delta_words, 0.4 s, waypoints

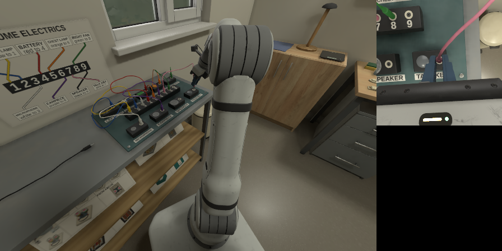R 35 370 688, -33 90 28, 65 0 76, 11. Base. Camera 1245, 0 71 70, 100 0 0

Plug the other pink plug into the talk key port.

R left 1 down 10 tipaway 0 close 11 B500500500
